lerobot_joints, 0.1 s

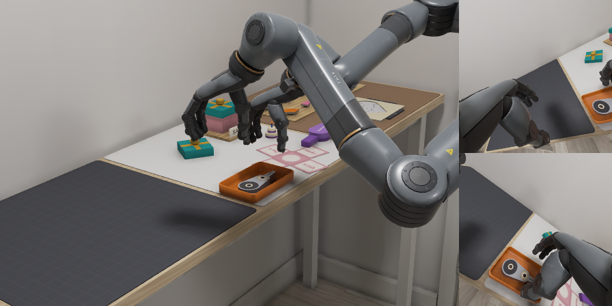R joints 103 2 -89 69 66 -75 100, 572 251 115, 0 5 -100, 100 -7 0, 67, tips 17 5 124, 27 88 125, 6 89 125, -16 89 121. L joints 15 63 12 115 55 -93 35, 547 439 202, 1 -6 -100, -97 -26 0, 64, tips 17 -7 124, 27 -87 125, 6 -86 124, -16 -87 121. Torso joints 581. Camera -207 1451 659, 55 -75 -37, -81 -58 -2
{"right_j1.pos": 102.9, "right_j2.pos": 2.4, "right_j3.pos": -89.5, "right_j4.pos": 69.5, "right_j5.pos": 65.9, "right_j6.pos": -74.6, "right_j7.pos": 100.1, "right_grip.pos": 69, "right_thumb_x.pos": 16.7, "right_thumb_y.pos": 5.3, "right_thumb_z.pos": 123.8, "right_index_x.pos": 27.3, "right_index_y.pos": 88.2, "right_index_z.pos": 125.2, "right_middle_x.pos": 5.6, "right_middle_y.pos": 88.6, "right_middle_z.pos": 124.9, "right_ring_x.pos": -16.4, "right_ring_y.pos": 89.0, "right_ring_z.pos": 121.2, "left_j1.pos": 15.2, "left_j2.pos": 63.2, "left_j3.pos": 11.9, "left_j4.pos": 114.7, "left_j5.pos": 54.7, "left_j6.pos": -92.7, "left_j7.pos": 34.9, "left_grip.pos": 66, "left_thumb_x.pos": 16.6, "left_thumb_y.pos": -6.5, "left_thumb_z.pos": 123.6, "left_index_x.pos": 27.2, "left_index_y.pos": -86.9, "left_index_z.pos": 124.6, "left_middle_x.pos": 5.6, "left_middle_y.pos": -86.3, "left_middle_z.pos": 124.0, "left_ring_x.pos": -16.2, "left_ring_y.pos": -87.1, "left_ring_z.pos": 121.1, "t1.pos": 580.8}

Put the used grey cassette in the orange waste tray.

{"right_j1.pos": 103.7, "right_j2.pos": 3.4, "right_j3.pos": -88.6, "right_j4.pos": 71.0, "right_j5.pos": 66.6, "right_j6.pos": -75.7, "right_j7.pos": 100.1, "right_grip.pos": 73, "right_thumb_x.pos": 16.8, "right_thumb_y.pos": 3.4, "right_thumb_z.pos": 123.7, "right_index_x.pos": 27.3, "right_index_y.pos": 89.5, "right_index_z.pos": 125.1, "right_middle_x.pos": 5.6, "right_middle_y.pos": 90.1, "right_middle_z.pos": 124.8, "right_ring_x.pos": -16.3, "right_ring_y.pos": 90.5, "right_ring_z.pos": 121.1, "left_j1.pos": 15.1, "left_j2.pos": 63.2, "left_j3.pos": 11.8, "left_j4.pos": 114.6, "left_j5.pos": 54.6, "left_j6.pos": -92.6, "left_j7.pos": 34.8, "left_grip.pos": 66, "left_thumb_x.pos": 16.6, "left_thumb_y.pos": -6.6, "left_thumb_z.pos": 123.6, "left_index_x.pos": 26.8, "left_index_y.pos": -86.3, "left_index_z.pos": 124.6, "left_middle_x.pos": 5.6, "left_middle_y.pos": -86.5, "left_middle_z.pos": 124.1, "left_ring_x.pos": -15.9, "left_ring_y.pos": -86.8, "left_ring_z.pos": 121.1, "t1.pos": 581.2}
